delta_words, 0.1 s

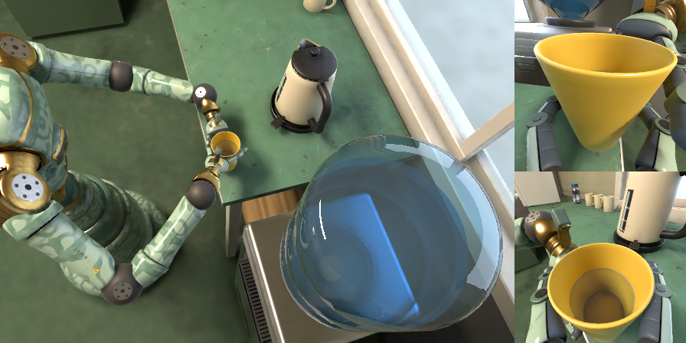R -8 847 449, 31 26 91, 95 -3 -32, 83, tips 0 -51 96, 0 51 97. L -11 881 436, 36 17 -91, -93 0 -37, 59, tips 0 36 96, 0 -34 97. Camera 1820, 7 91 40, 100 -8 0

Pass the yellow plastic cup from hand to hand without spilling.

R right 0 close 1t500501500i500499500 L up 1 tipaway 0 close 15t500488499i500520498
